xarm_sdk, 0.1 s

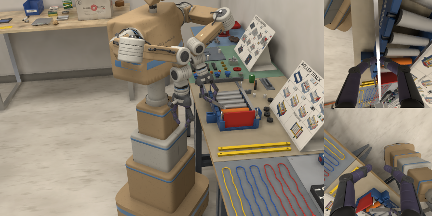R 342 -328 185, 0 0 -100, -98 18 0, 27, tips 0 -22 146, 0 21 147. L 309 57 99, 37 -2 -93, 64 74 23, 2, tips 0 11 146, 0 -8 147. Base. Camera 949 -1432 995, -47 73 -50, 86 51 -5
right.set_servo_cartesian([341.7, -328.1, 185.2, -180.0, 0.1, -100.5])
right.set_gripper_position(183)
right.move_thumb(0.0, -22.3, 145.8)
right.move_index(0.0, 21.5, 146.7)
left.set_servo_cartesian([309.3, 57.3, 98.7, 166.0, 16.5, 135.1])
left.set_gripper_position(17)
left.move_thumb(0.0, 10.8, 146.2)
left.move_index(0.0, -8.3, 146.5)
base.move(0.0, 0.0, 0.0)

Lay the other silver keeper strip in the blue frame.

right.set_servo_cartesian([341.6, -328.2, 185.2, -180.1, 0.1, -100.5])
right.set_gripper_position(184)
right.move_thumb(0.0, -22.5, 146.2)
left.set_servo_cartesian([311.9, 61.1, 110.0, 165.3, 13.1, 132.8])
left.set_gripper_position(0)
left.move_thumb(0.0, -7.2, 137.7)
left.move_index(0.0, 18.3, 131.0)
base.move(-0.1, 0.1, 0.0)
